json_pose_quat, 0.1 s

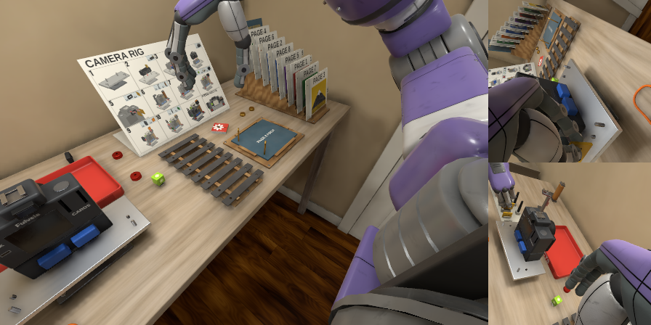R 388 -271 320, 0 0 -100, 76 65 0, 59, tips 15 9 124, 21 84 125, 4 84 125, -13 84 121. L 468 137 134, 49 1 -87, 0 100 1, 0, tips 15 -40 124, 23 -54 125, 6 -54 125, -10 -41 57. Base. Head -50 43. Camera 156 -64 437, 47 -56 -68, -77 -64 0
{"right": {"position": [0.388, -0.271, 0.320], "rotation": [0.000, 0.420, 0.908, -0.001], "gripper": 0.059, "thumb": [0.015, 0.009, 0.124], "index": [0.021, 0.084, 0.125], "middle": [0.004, 0.084, 0.125], "ring": [-0.013, 0.084, 0.121]}, "left": {"position": [0.468, 0.137, 0.134], "rotation": [0.253, 0.003, 0.968, 0.004], "gripper": 0.000, "thumb": [0.015, -0.040, 0.124], "index": [0.023, -0.054, 0.125], "middle": [0.006, -0.054, 0.125], "ring": [-0.010, -0.041, 0.057]}, "base": [0.000, 0.000, 0.000], "head": [-0.877, 0.749]}

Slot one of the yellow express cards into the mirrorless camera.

{"right": {"position": [0.389, -0.271, 0.320], "thumb": [0.015, 0.010, 0.124], "index": [0.021, 0.083, 0.125], "middle": [0.004, 0.083, 0.125], "ring": [-0.013, 0.083, 0.121]}, "left": {"position": [0.449, 0.102, 0.166], "rotation": [0.239, 0.007, 0.971, 0.008], "thumb": [0.017, -0.059, 0.116], "index": [0.022, -0.044, 0.122], "middle": [0.005, -0.046, 0.121], "ring": [-0.010, -0.042, 0.056]}}
